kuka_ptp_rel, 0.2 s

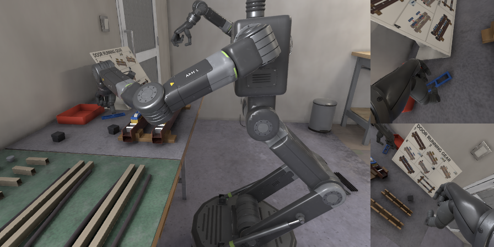R joints 110 95 -72 122 96 -85 19, 349 -401 1106, -1 0 -100, 98 17 -1, 19, tips 17 23 106, 17 70 108, 6 43 74, -10 40 66, -22 39 59. L joints 65 18 -54 73 65 -68 -15, 594 34 871, 0 0 -100, -57 82 0, 21, tips 17 -22 106, 17 -72 107, 6 -43 74, -10 -41 66, -22 -39 60. Torso joints 266. Base. Camera 125 901 1196, 15 -91 -38, -99 -15 -3

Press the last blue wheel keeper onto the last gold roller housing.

R: GRIP(18.9)
L: PTP_REL {A1 -0.67, A2 -0.13, A3 -0.16, A4 -0.54, A5 -0.24, A6 0.83, A7 -0.55}
